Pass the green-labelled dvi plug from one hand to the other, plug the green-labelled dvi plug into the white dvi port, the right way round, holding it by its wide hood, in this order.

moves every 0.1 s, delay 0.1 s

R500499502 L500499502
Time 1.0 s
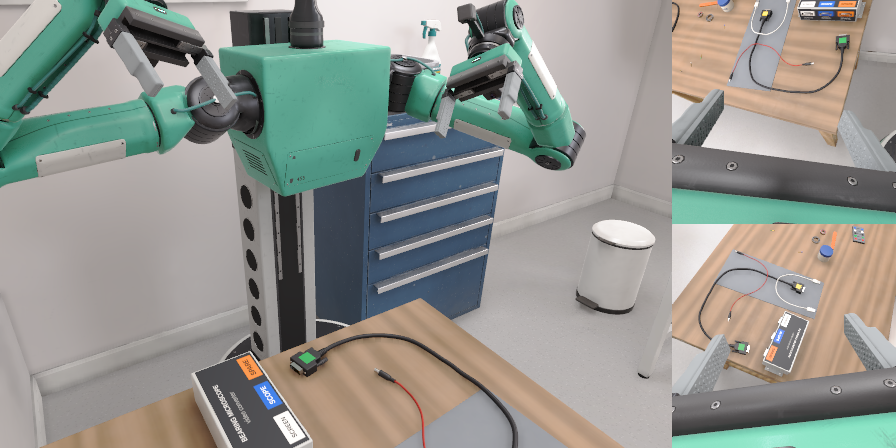C526 R464527396555563445453470417110e366556422 L559547443470564429438543565110e629577520

B500501494
B501505480
B503510463
B504513450
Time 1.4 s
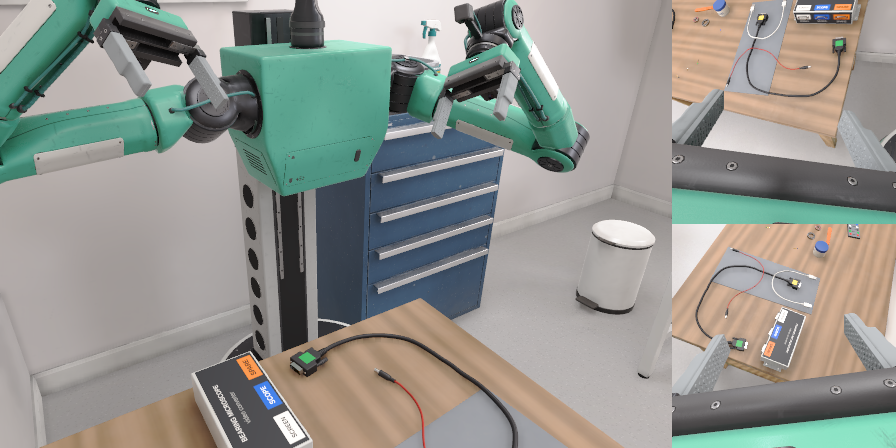C526 R457527398552563442448470420110e361556430 L555547440465564431442543569110e630577512

B504515441
B504516440
B504514444
B503511457
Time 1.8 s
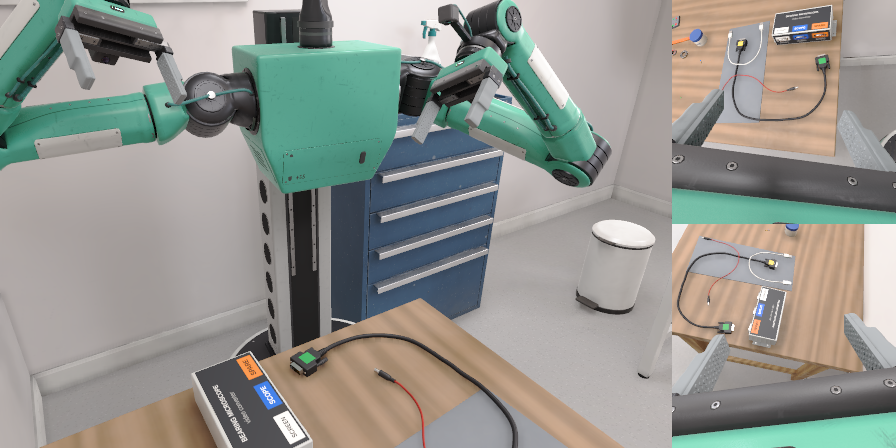C526 R440527407541563434435470431110e350556455 L543547431454564438455543578110e629577489

B502507473
hold
hold
hold
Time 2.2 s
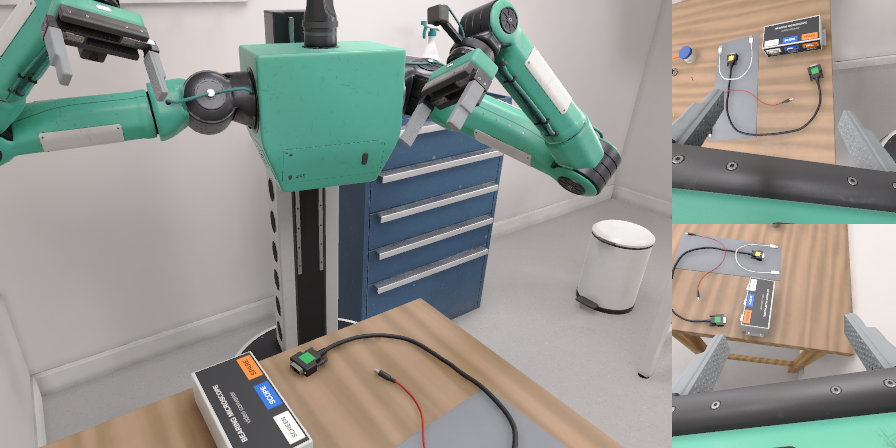C526 R435527409538563432431470434110e348556462 L539547428451564441458543580110e628577482

hold
hold
R502503501500498501460
R504508500501496501460
R505515499502493501465
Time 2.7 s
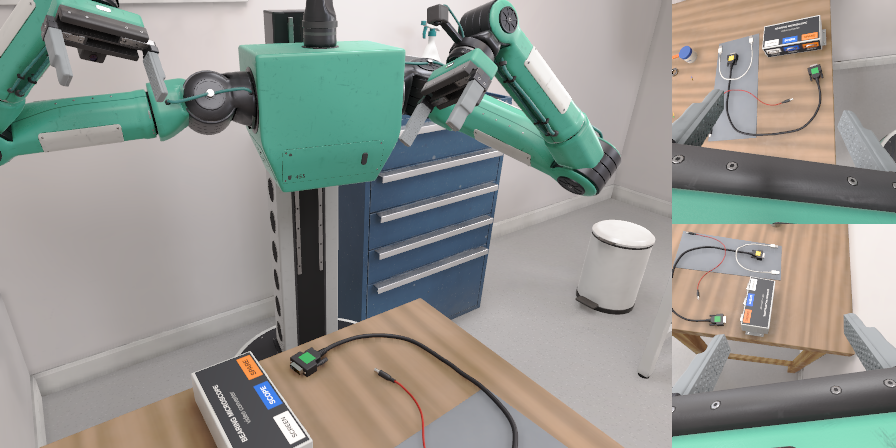C526 R435528409539563433433470432088e349558461 L539547428451564440458543580110e628577482

R507521498502491502500
R510528496502488504500
R511533496503485504500
R512536496504483504500
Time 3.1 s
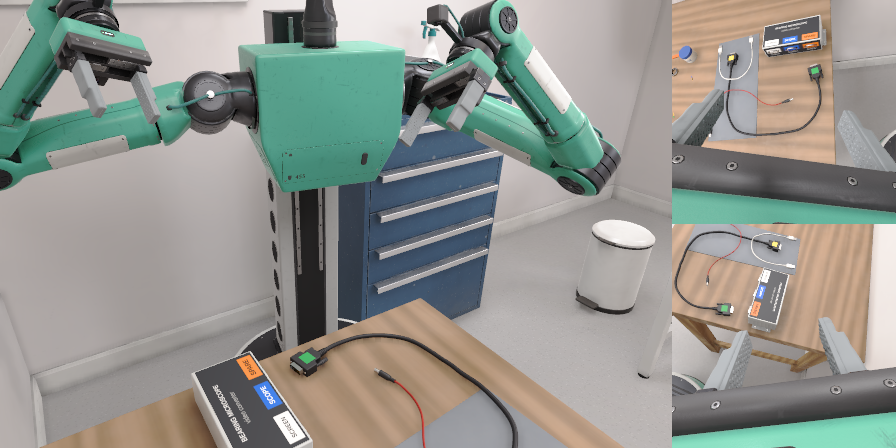C526 R439539407546567442446470422064e353572457 L539547428451564440458543580110e628577482

R512538495504483505500
R512539495504483505500
R512538495504483504500
R512537495504483504500
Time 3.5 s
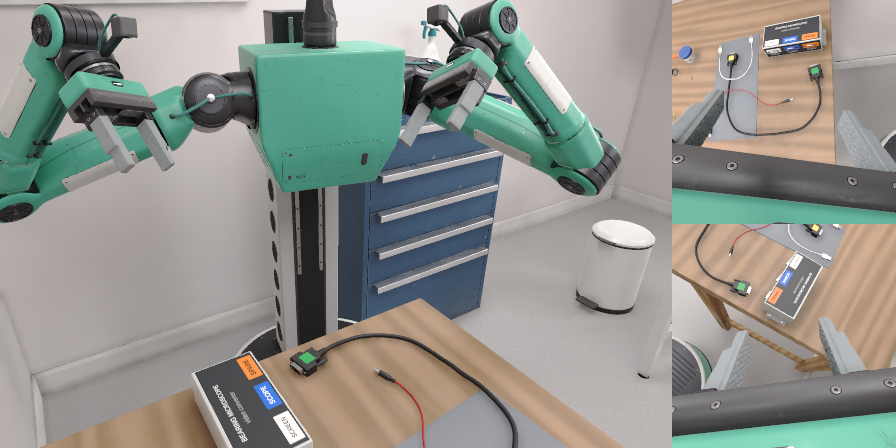C526 R444557404554574460470472409064e357584456 L539547428451564440458543580110e628577482

R513537495504483505500
R515536495504483505500
R517533494503483504500
R520530492503483504500
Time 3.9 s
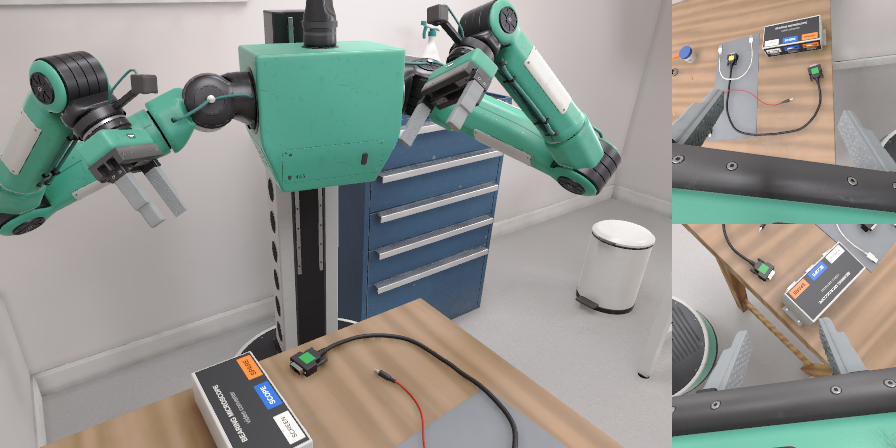C526 R450573401557580480497477403064e360587454 L539547428451564440458543580110e628577482

R523528491504482505500e522509474
R526526490504483505500e530515469
R529525489504483504500
R529523489503483504500e534512470
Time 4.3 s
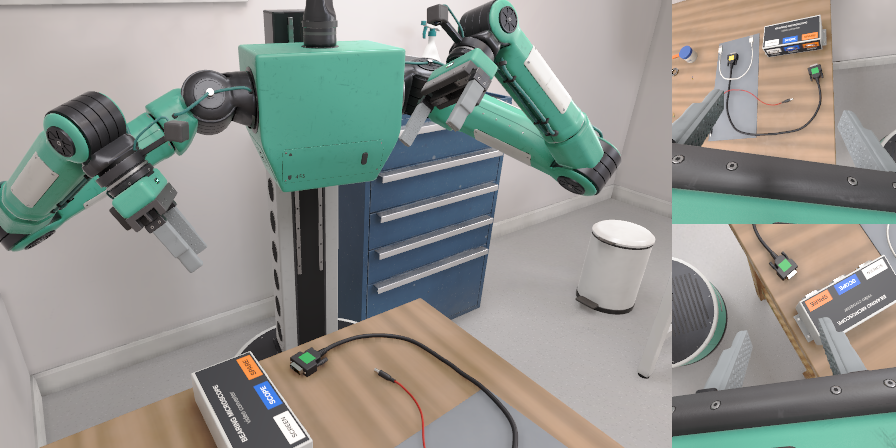C526 R461586396554584500525484404064e371592442 L539547428451564440458543580110e628577482

R528522490503483504500e530502472
R528523490503483505500e529498473
R528524489503483505500e531497473
R528524490503484504500e530497476
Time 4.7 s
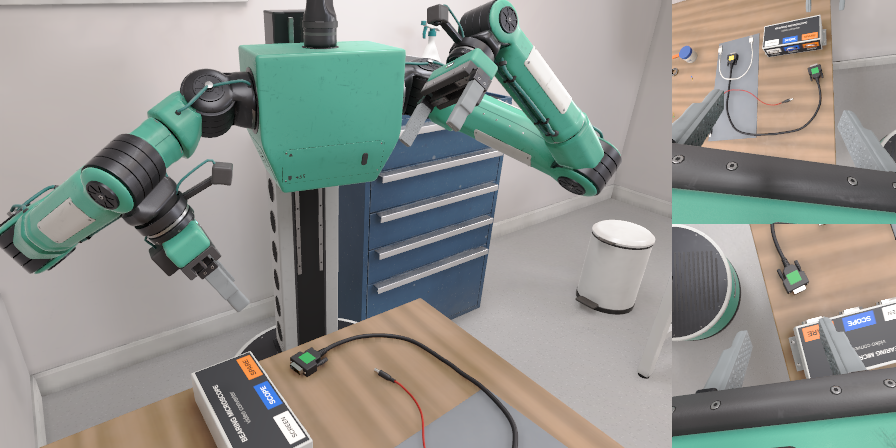C526 R473597391545587518550492414064e385592430 L539547428451564440458543580110e628577482

R526524493503486503500e527495479
R522525496502489503500e523499485
R519525499502492502500
R515522503501495501500
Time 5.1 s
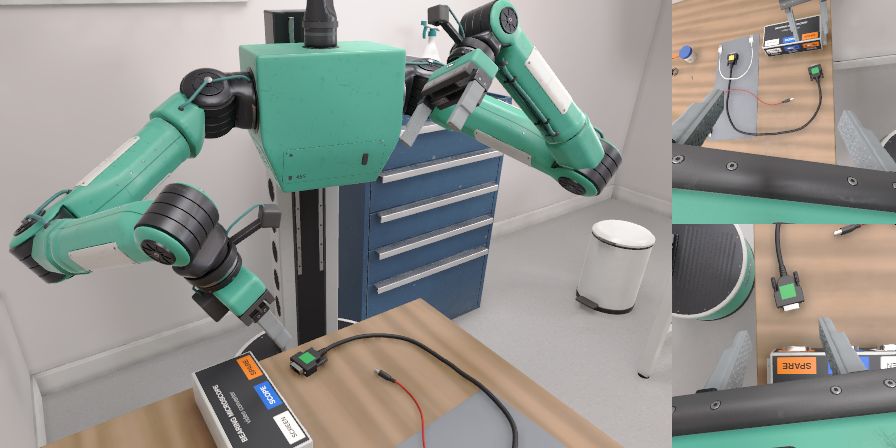C526 R484609388536588531567499426064e395592423 L539547428451564440458543580110e628577482

R511519505500497501500
R507514505
R504508504
R502503503
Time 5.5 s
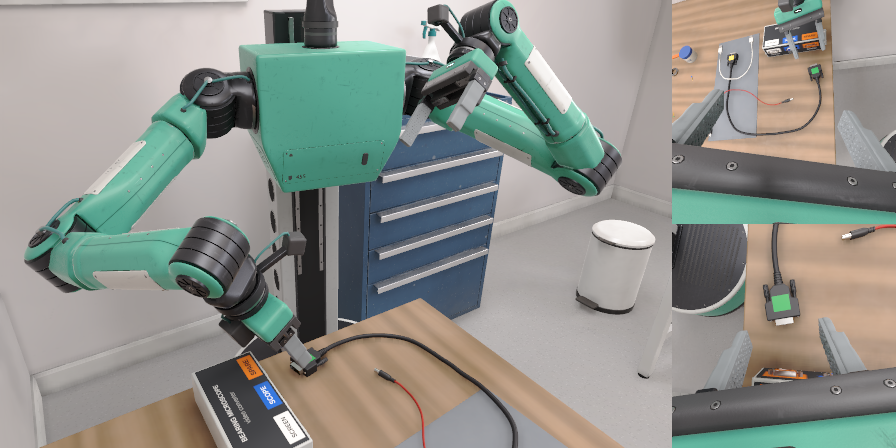C526 R488616389533588533570500428064e397595424 L539547428451564440458543580110e628577482

hold
R500499501
hold
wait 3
R499498502
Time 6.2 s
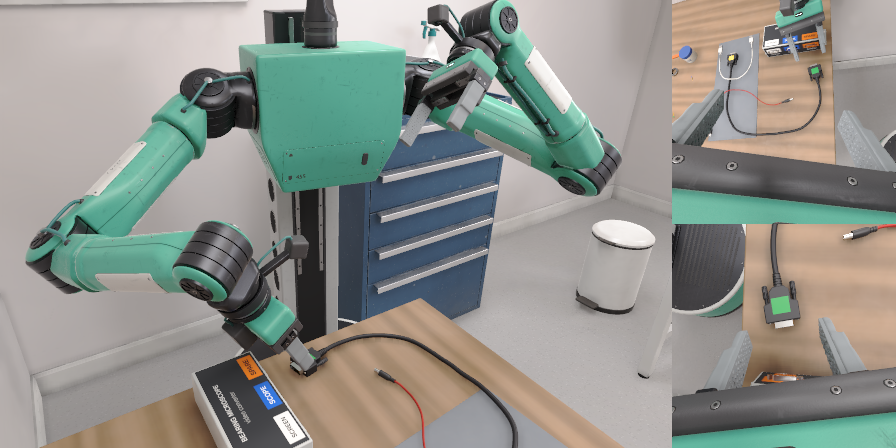C526 R489617390534588533570500428064e397595424 L539547428451564440458543580110e628577482

hold
hold
hold
R501502502
R502505502
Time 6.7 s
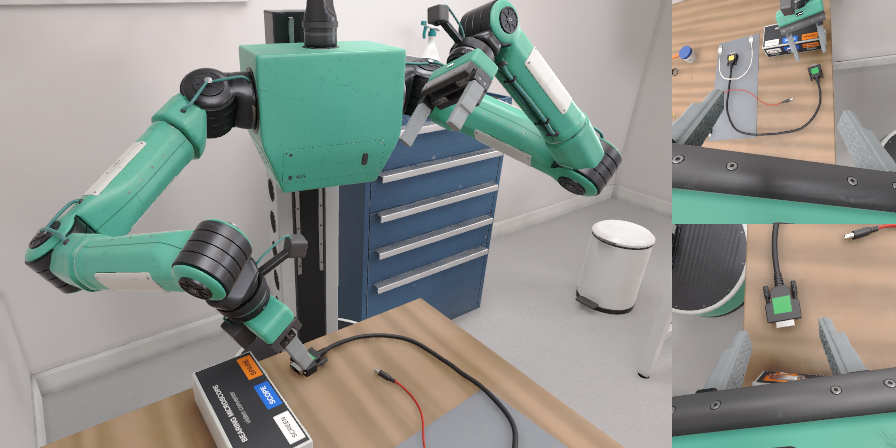C526 R488617390534588533570500428064e397595424 L539547428451564440458543580110e628577482

R502508503500499500500
R503511505
R504513506
R505513506
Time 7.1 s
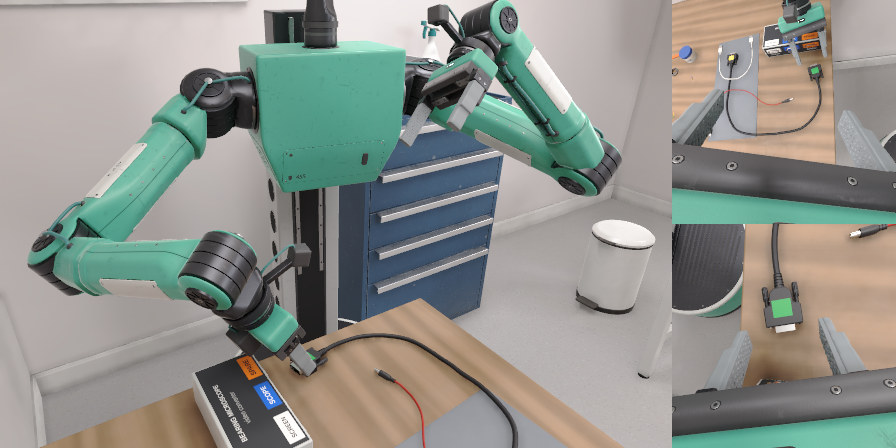C526 R490622391533588533570500429064e397597425 L539547428451564440458543580110e628577482

R504510505
R504508504
R503506504
R502504503
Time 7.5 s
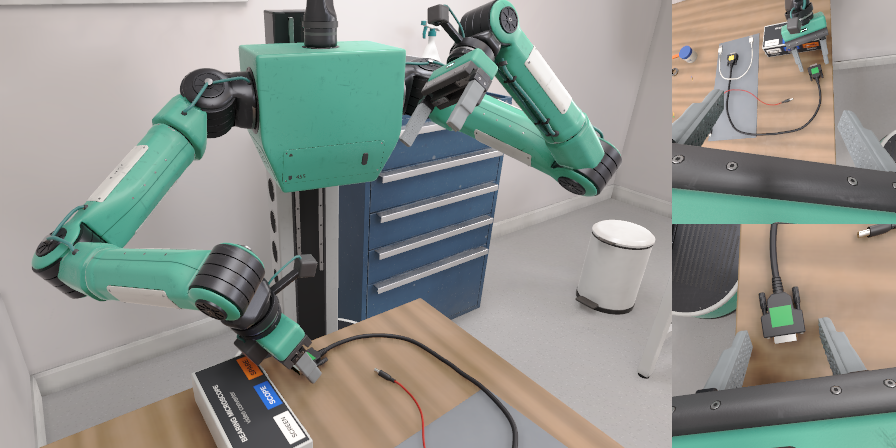C526 R491626393533588533570500429064e398599426 L539547428451564440458543580110e628577482

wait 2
R500499501
hold
R500499501500500500460 L500499501500500500460
R500499501500500500460 L500499501500500500460
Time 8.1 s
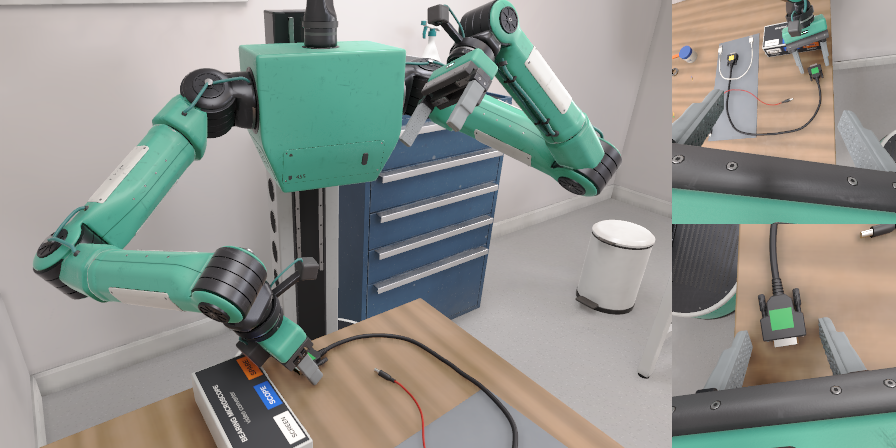C526 R491627393533588533570500429062e398600426 L539547428451564440458543580110e628577482

R500499501500500500460 L500499502500500500462
R500499501500500500490
R500499501500500500490
R500499501500500500490
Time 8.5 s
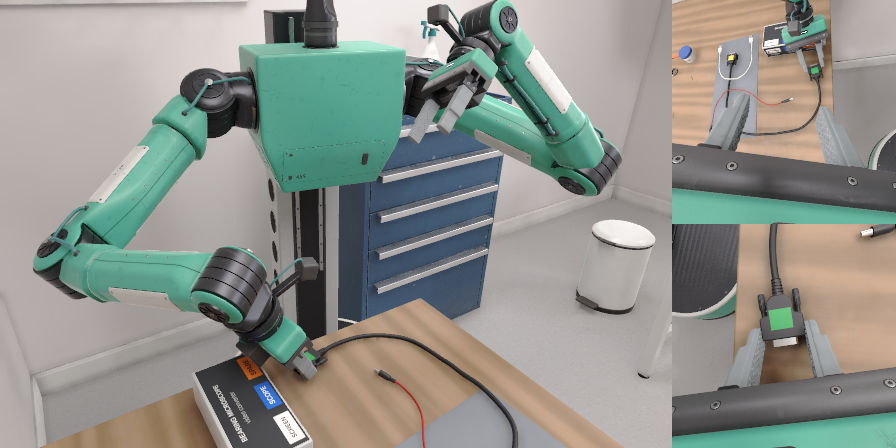C526 R491627393533588533570500429039e398600426 L539547428451564441458543580063e628577482

R500498501 L500500501
R500495501 L499501500498501499500
R500491501 L498503499496503498500
R500486501501500500500 L496506499493505497500
R501481502503501500500 L493509497490507497500
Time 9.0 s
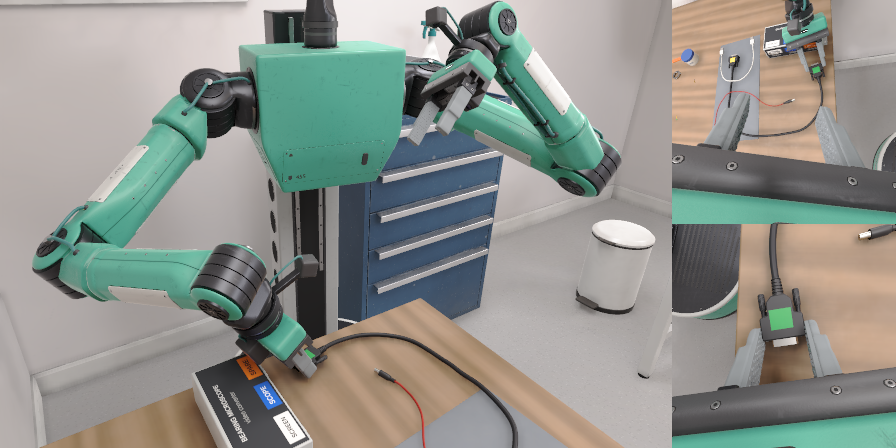C526 R491625393533588533570500429039e398598425 L539548428451562439462547580063e628579483

R502479502506503500500 L492511496487508496500
R502479502509504500500 L491512495485509494500
R503483503512504499500e506494494 L490513496485510494500
R503486503514505499500e504491493 L490513496485511494500
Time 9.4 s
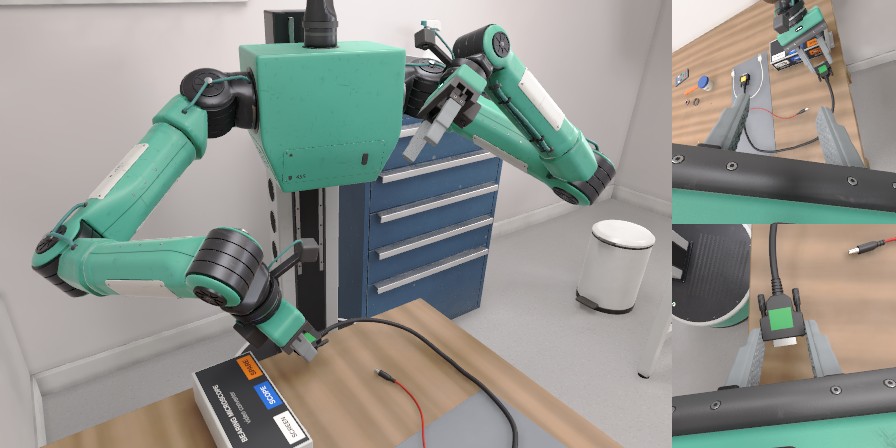C526 R492616394535584541567508426039e400596423 L535554425447554434476565573063e628586487

R503487503515506500500e505494494 L490513496485511494500
R503487503516507500500 L490514496485510495500
R503486503516507500500 L490513495485510495500
R503487503516506500500 L490513496485510494500
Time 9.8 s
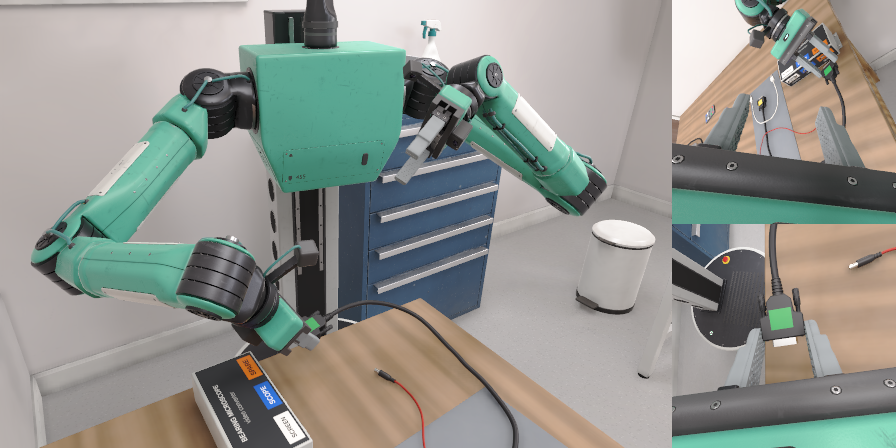C526 R493611394540573556560526424039e402595421 L531560423441544432493581558063e628594492

R504487503516506499500e504497497 L490513496485510494500
R504487503516506499500e501493496 L490514497485510494500
R503486502516506500500e502496497 L490513496485510494500
R504487502516507500500 L490514496486510495500
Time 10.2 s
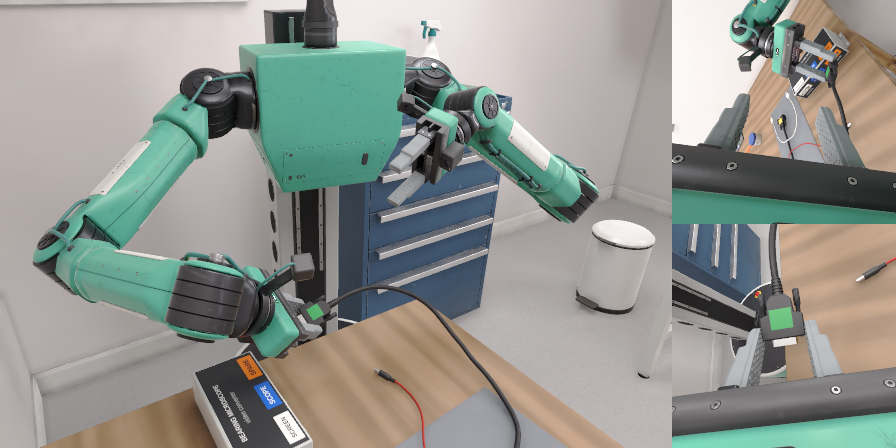C526 R495605395546557568553544427039e403593420 L526566420434535433509592538063e628600496

R504486502516507499500 L490514496486510495500
R504486502516506499500 L490514497485510494500
R504487502516506500500 L490513497485510494500
R504487501516506500500 L490514497485511494500
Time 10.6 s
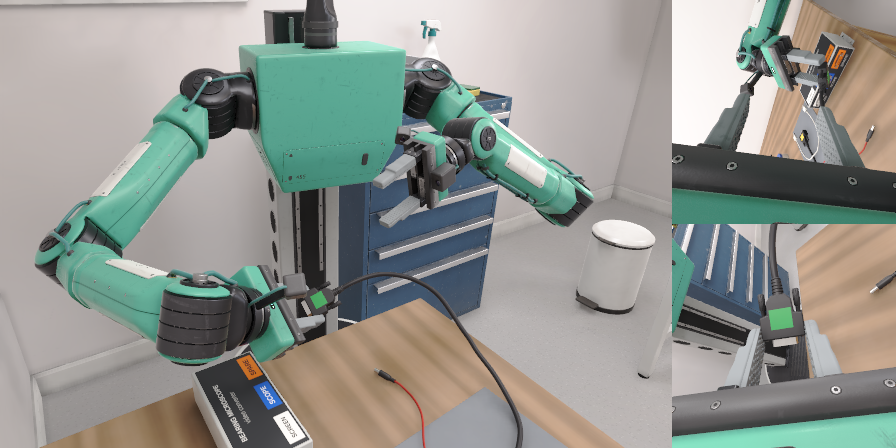C526 R497600396553539575547561435039e404595421 L521573418427526437522596515063e628602499

R503486501516506500500 L490514497485510494500
R503486501516507500500 L490514497485510494500
R504486501516507499500 L490514496486510495500
R504486501515506499500 L490513494487509495500
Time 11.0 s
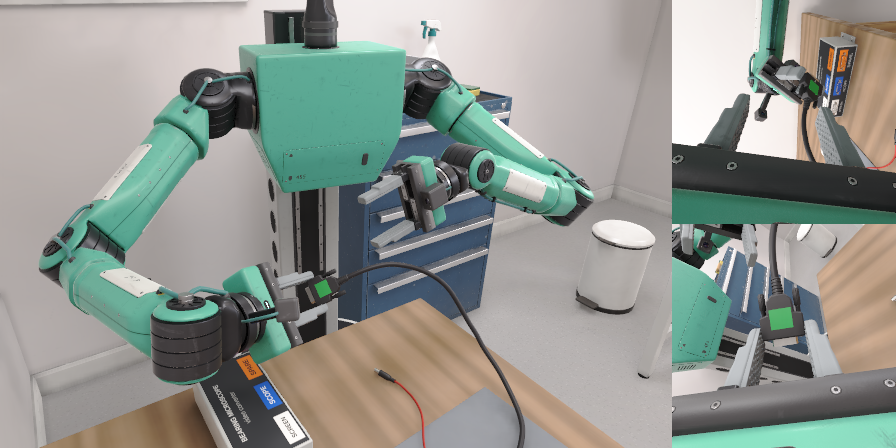C526 R498594396561521577540575448039e403598422 L517579416420520444531594489063e629601499

R504486500516506500500 L488512490490507495500
R503486500516506500500 L486510485493505497500
R503488500514506499500 L486509482496503498500
R503490500512505499500 L488506482498501499500
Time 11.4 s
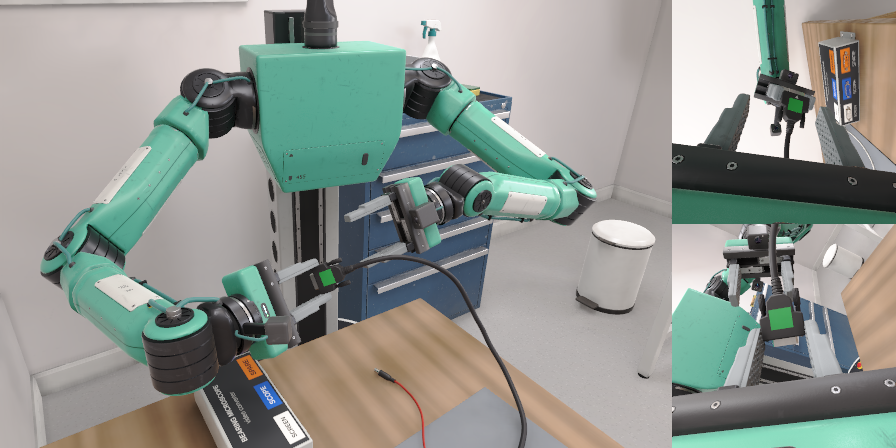C526 R500589395567503574537586464039e401600425 L511585410415517449534590473063e626600494

R502492500509504500500 L491503487
R501494501505502500500 L494501492
R501496502502501500500 L498500497
hold
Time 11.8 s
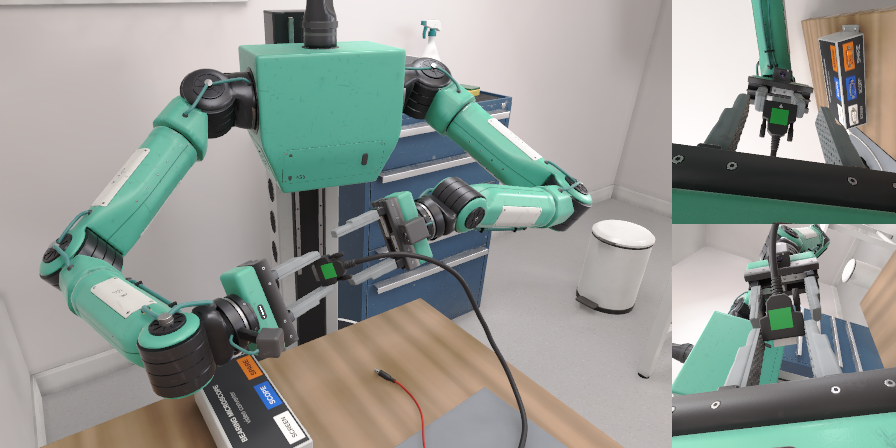C526 R500586395571494570535589472039e400601426 L508586404415517450535589472063e623600490

R501499501
hold
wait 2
L500498502
L500498503
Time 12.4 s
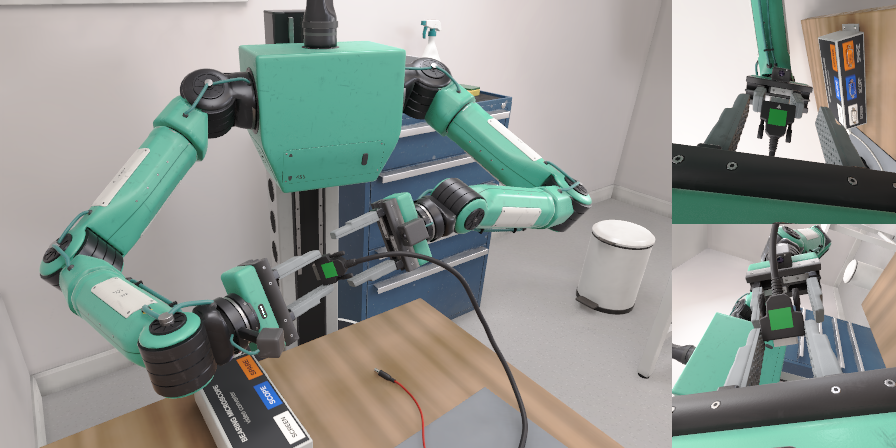C526 R501586395571494570535589472039e400601426 L508586404415517450535589472063e623600490

hold
hold
hold
L500498499
L499497495499500500500
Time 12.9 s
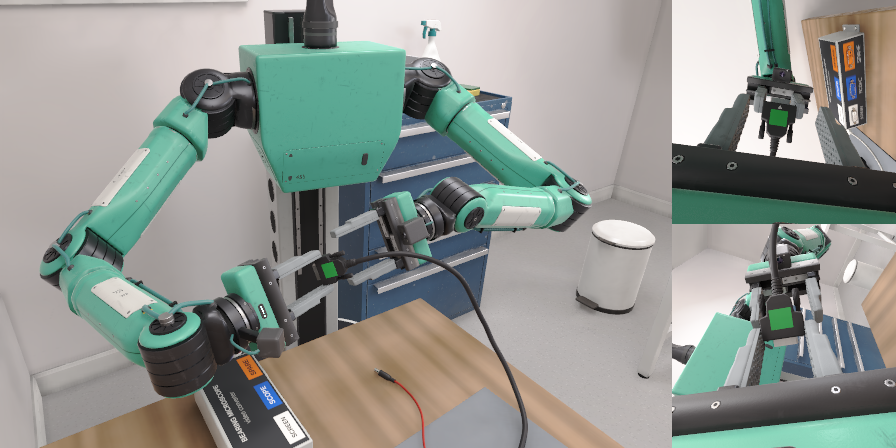C526 R501586395571494570535589472039e400601426 L508586404415517450535589472063e623600490

L498496491
L496495488
L495495487499500501500
L494496487
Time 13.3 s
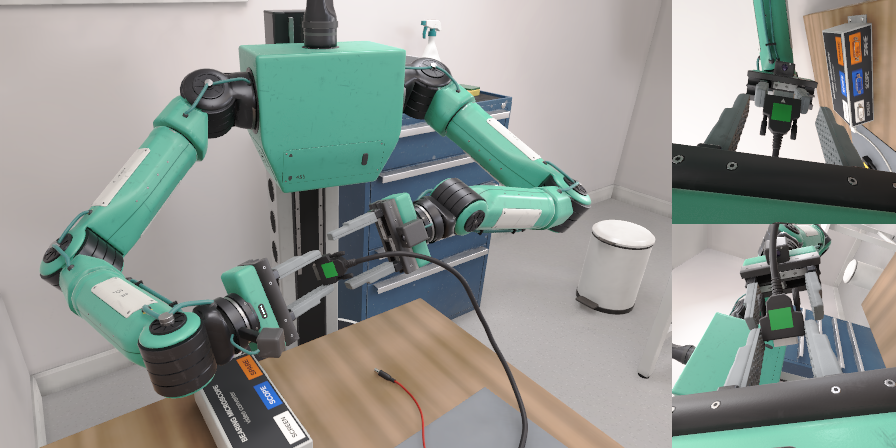C526 R501586395571494570535589472039e400601426 L506585398415516450534589471063e620599486

L494497490499499500500
L494499494
L495499497
L497499499
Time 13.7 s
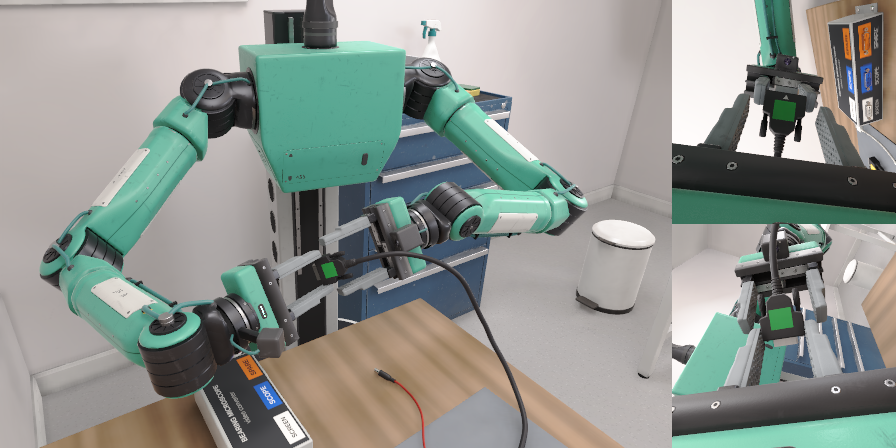C526 R501586395571494570535589472039e400601426 L504584395416516449535589471063e617599483

hold
L500499501
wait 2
L500499502500500500460
L500499502500500500460
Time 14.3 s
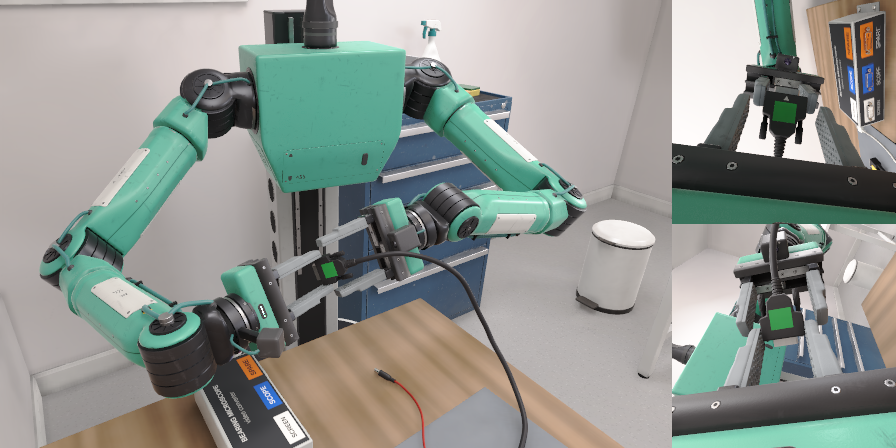C526 R501586395571494570535589472039e400601426 L503584394416516449535589471060e616599482

L500499502500500500460
L501499502500500500461
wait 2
L500498501
R500499501500500500525
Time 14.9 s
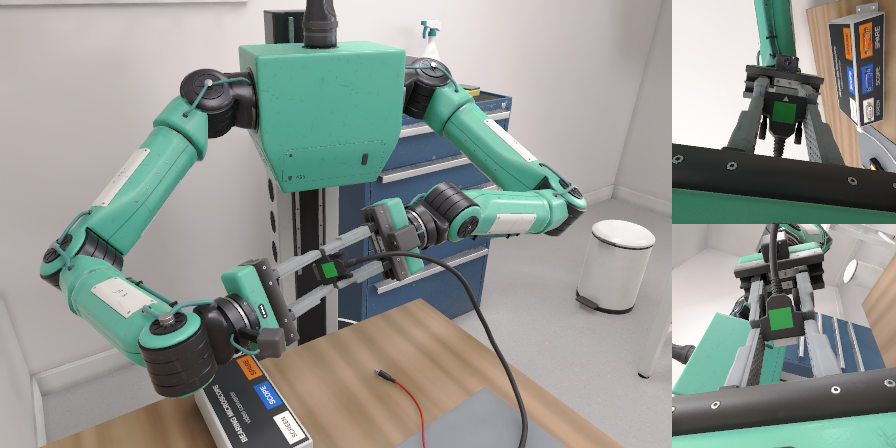C526 R501586395571494570535589472039e400602426 L503584394416516449535589471039e616599482

hold
hold
hold
R500499501 L501499502
R498498499 L503499503
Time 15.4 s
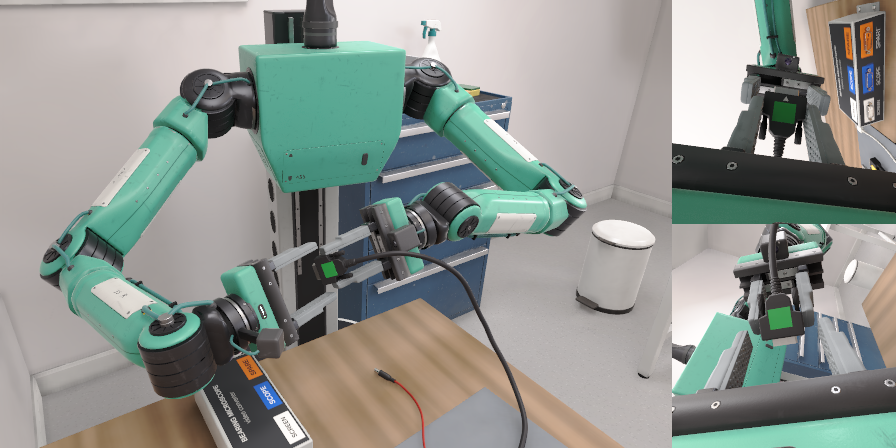C526 R500586395571494570535589472064e400602426 L503584394416516449535589471039e616599482

R495497496 L505498504
R490496491 L507499504502499501500
R486495487499500500500 L508500504504498502500
R484494487498500500500 L508502501507496503500
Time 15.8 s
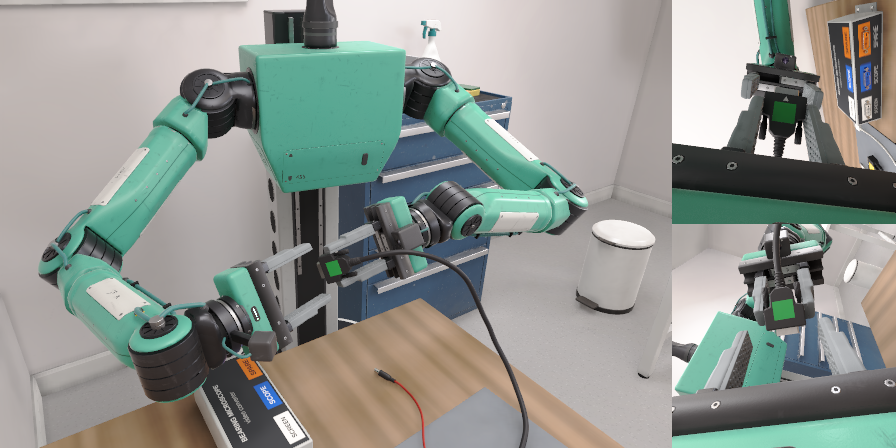C526 R497585391571494570535589472064e400600425 L506584395416516448534590473039e618599484

R484494488497500500500 L507505497510494503500
R487497493494499500500 L504508494513493504500
R491498499492499501500 L501509492515492505500
R495499504490499501500 L501509491515492505500
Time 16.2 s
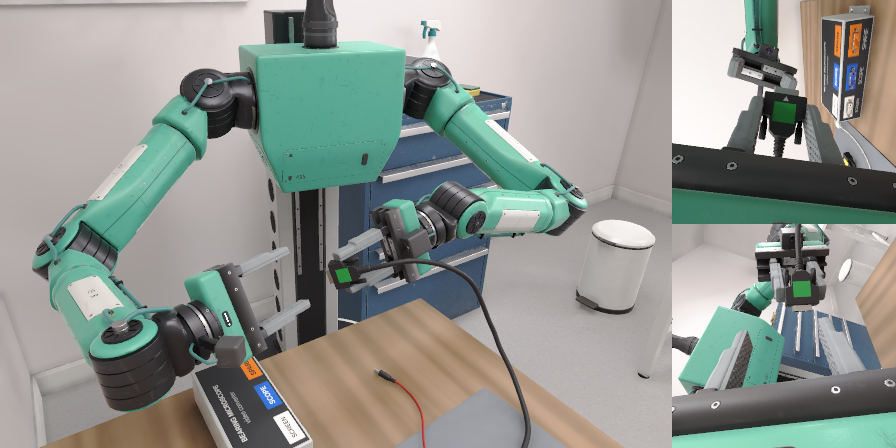C526 R491584387571499571535587466064e398597424 L508587393420521444531595492039e617602485

R497501507489499501500 L501509492515491505500
R499502508488499501500 L501510492515491505500
R498501508488499501500 L501509491515492505500
R498501507489498501500 L502509491515492505500
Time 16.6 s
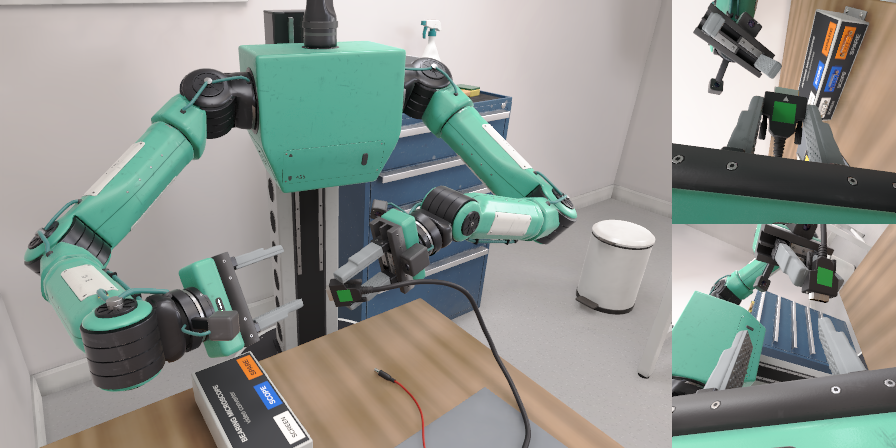C526 R489584389569512571535581453064e396595424 L508592389426528439522596518039e612605483

R498501507489498501500 L501510492515491505500
R498501508488499501500 L502510492515491505500
R498501508488499501500 L502509492515492505500
R498501507488498501500 L501509492515492505500
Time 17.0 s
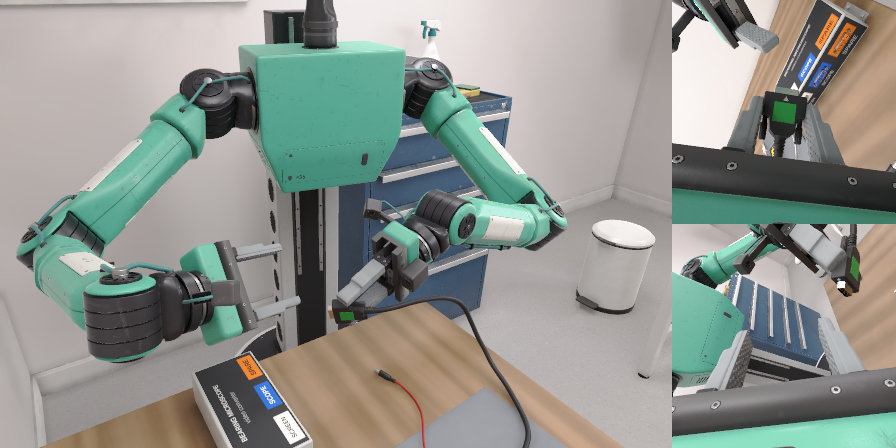C526 R488585392568525569535572440064e393592425 L509597384431537438511590542039e607608481

R498501507488498501500 L501509492515491505500
R498501507488499501500 L502510492515491505500
R497501507489499501500 L501510492515492505500
R498501507489499501500 L501510492515492505500
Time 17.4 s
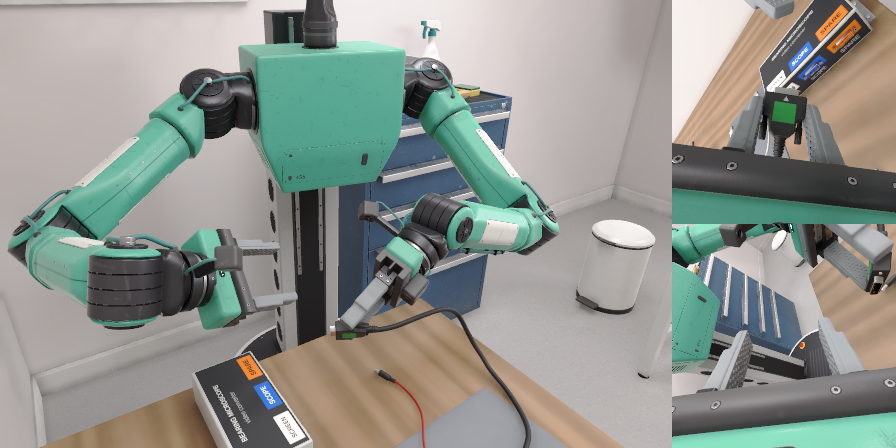C526 R487586394566538565536561429064e390590425 L509602380436546439497578562039e602609478

R498501507489499501500 L502509492515491504500
R498501507488498501500 L502509493515491504500
R498501507488498501500 L501509493515492505500
R498501506489499501500 L501509493515492505500
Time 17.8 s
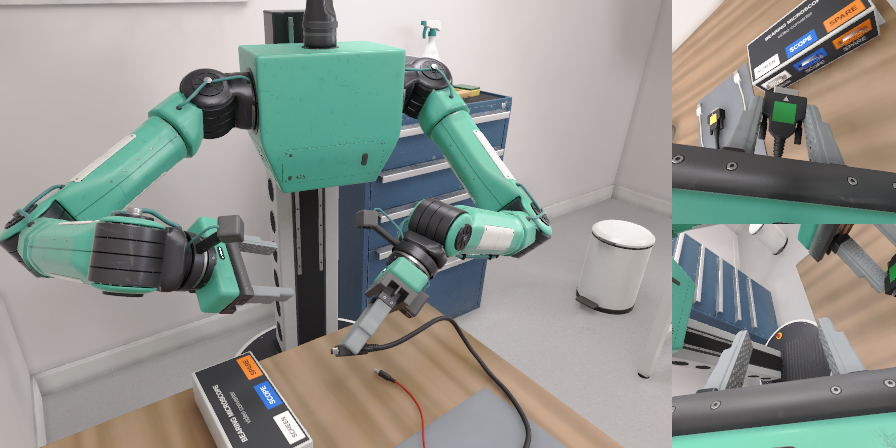C526 R486587397564550559537548420064e387588427 L510607376440556443483561578039e597608475

R498501506489499501500 L501509493515491505500
R498500506488499501500 L501509493515491505500
R498500506488499501500 L501509493515492505500
R498500506489498501500 L501509493515492505500
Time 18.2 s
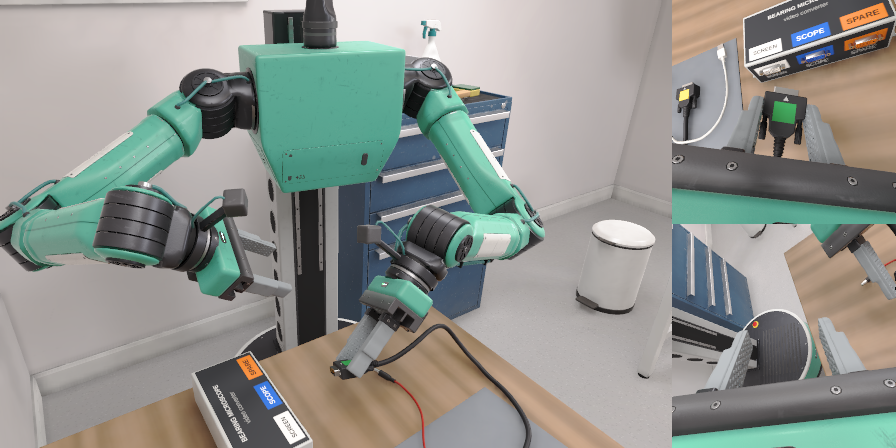C526 R484588399562560550537534414064e383586428 L510611373442564449469540586039e592607471

R498501506489498501500 L501510493515491505500
R498500506488499500500e491493504 L501509493515491505500
R497500506488499500500 L501508493515492505500
R497500506489499501500 L498507493513493504500
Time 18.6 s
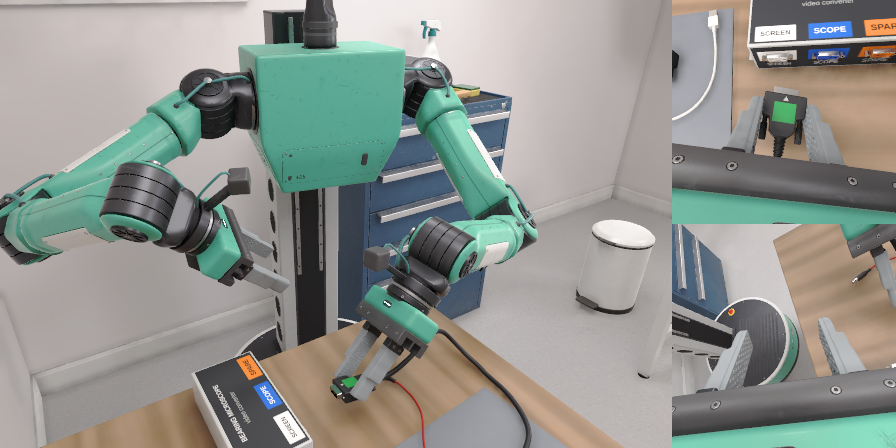C526 R483589401561569540539518410064e379584430 L510616369442570458455516588039e587605468

R498500506489499501500 L496508493511494503500
R499500506490499501500 L495506494507495502500
R499500505491499501500 L494504495504497502500
R499499503494499501500 L494502497
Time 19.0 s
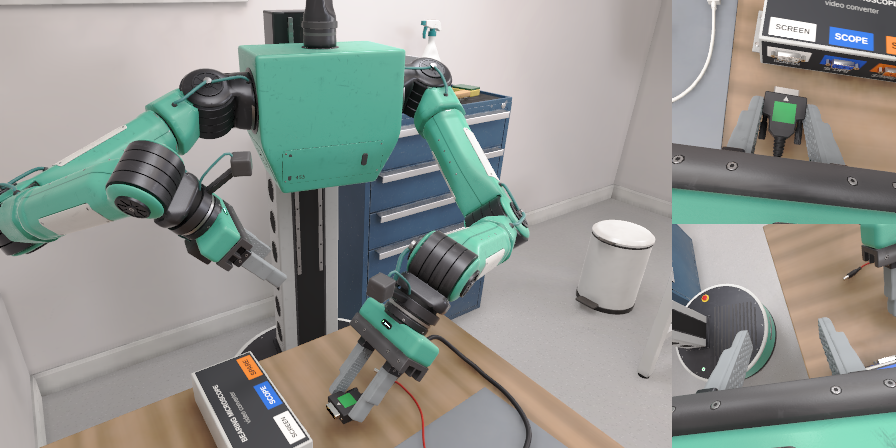C526 R482589403559575530541504409064e376582432 L508619366442573464448501585039e581603465

R499499503496499500500 L496500498
hold
L500499501
R501499501
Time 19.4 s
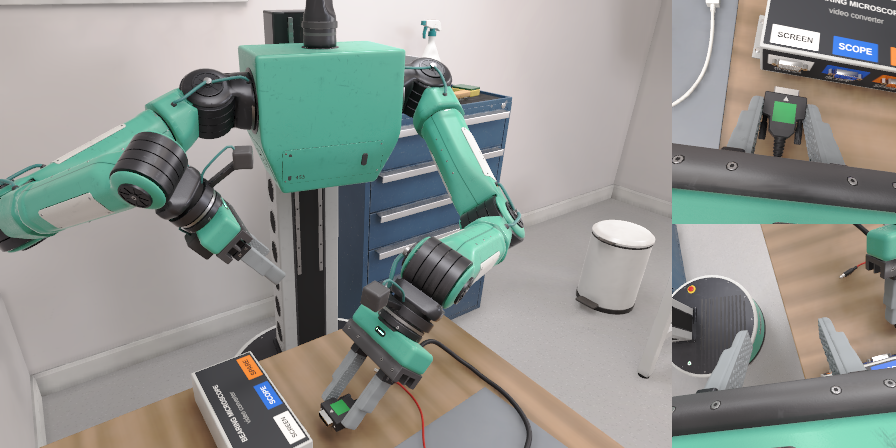C526 R482589403559576527542500409064e375581433 L506620364442573464447500585039e580602464

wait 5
R501499502
hold
hold
hold
R501499501 L498499500
L496500498
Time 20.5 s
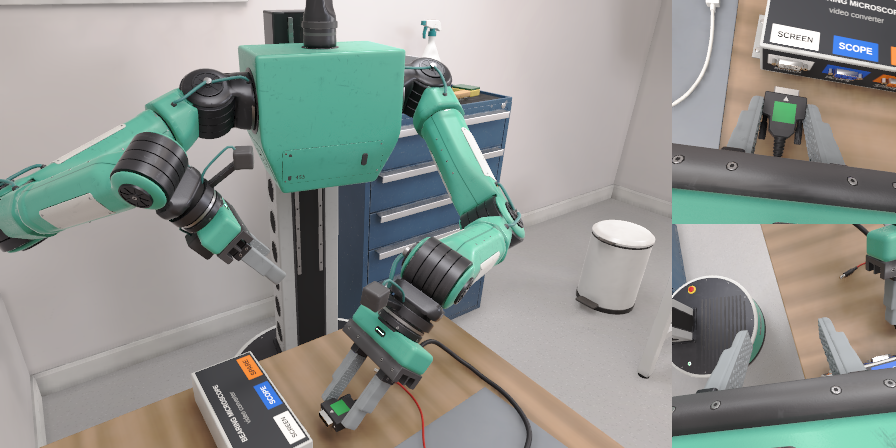C526 R482589403559576527542500409064e375582433 L506620364442573464447500585039e580602464

L492501497500499501500
L490501496
L491500496
L493499496
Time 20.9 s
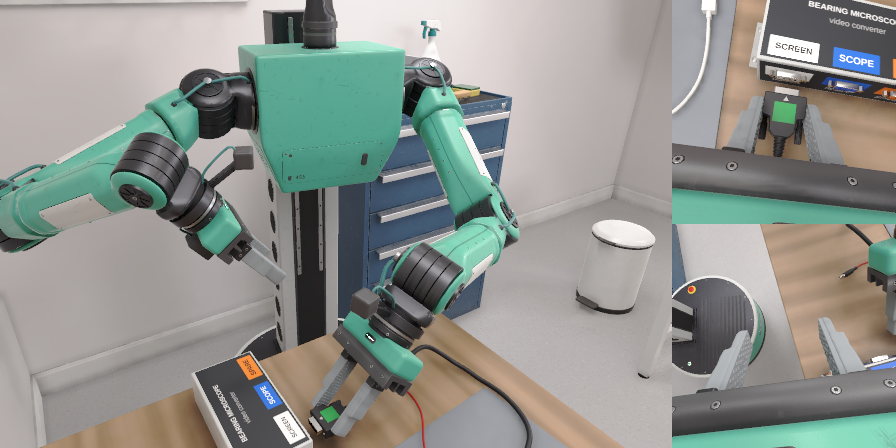C526 R482589403559576527542500409064e375582432 L502621362442573464447499585039e576601462

L495499497
L495499498
L494498499
L492498498
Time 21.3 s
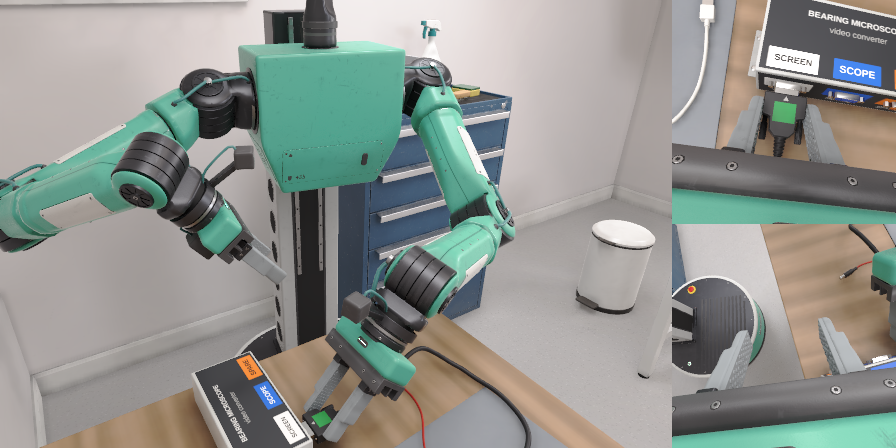C526 R482589403559576527542500409064e375582432 L501621361442573464447499584039e574600461

R500499501 L489498497499500502500
L488499496
L488499497
L489498497
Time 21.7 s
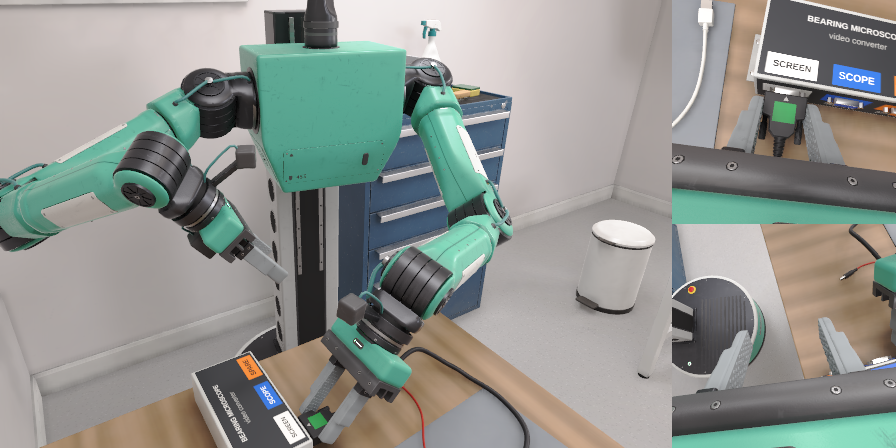C526 R483589404559577527542500409064e375582432 L499621360442573464447499584039e573599461

hold
hold
L493498499e493503501
L497498500499500501500
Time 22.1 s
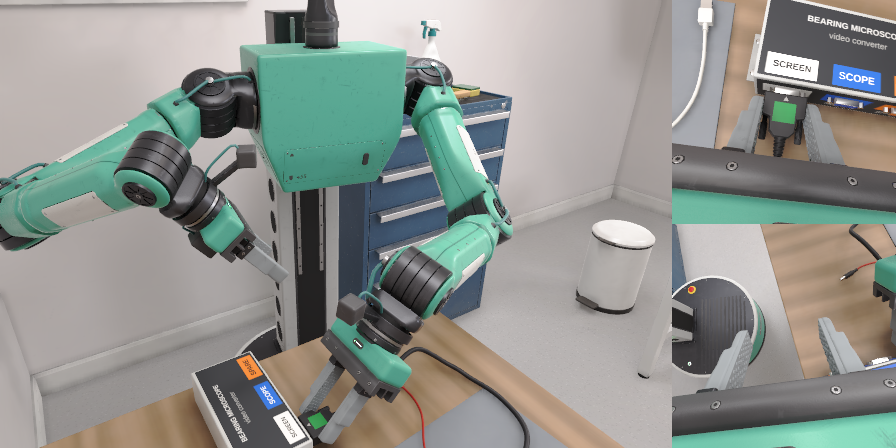C526 R483589403559577527542500409064e375581433 L499621360442573464447499585039e572600461

L500498502
L502498503
hold
hold
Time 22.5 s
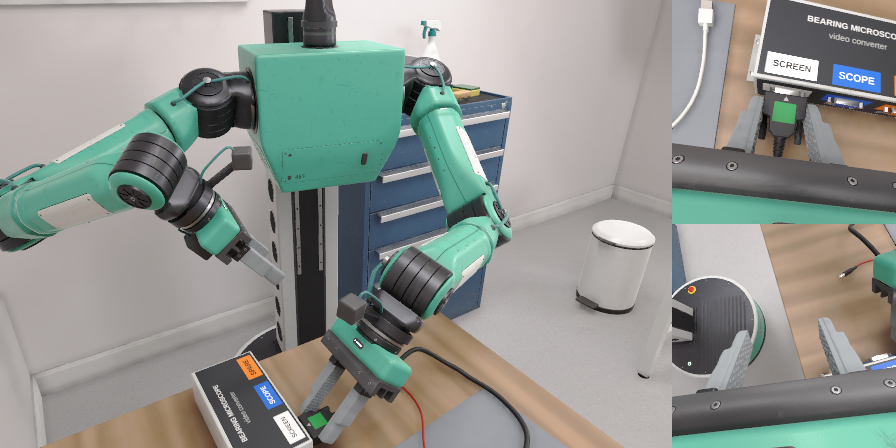C526 R482589403559576527541500409064e375581433 L499621360442573464447499585039e573600461

L500498501
L498499501
hold
hold
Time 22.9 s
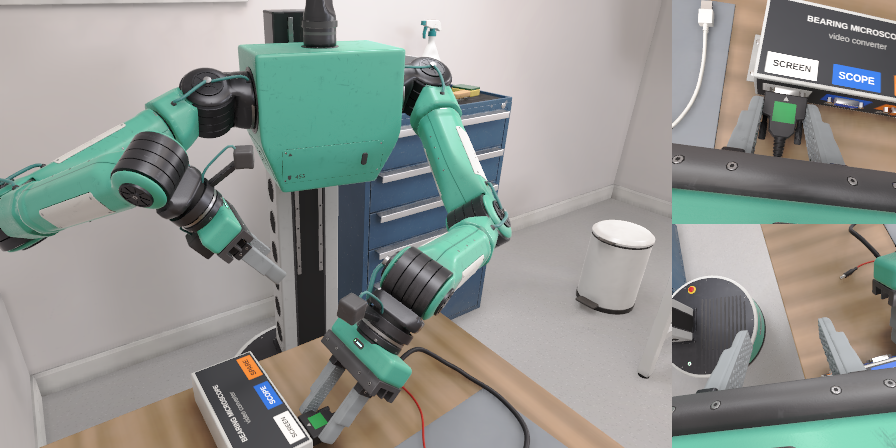C526 R482589403559576527542500409064e375581433 L499621360442573464447499584039e573600461

hold
L500499501500500500519
hold
hold
hold
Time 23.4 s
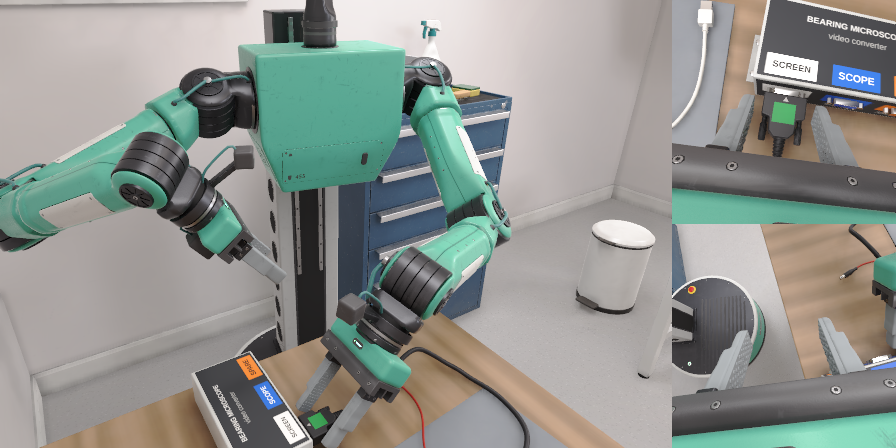C526 R482589403559576527542500409064e375581433 L499621360442573464447499585058e573600461

L501498501
L503496502
L505493504
L508488506
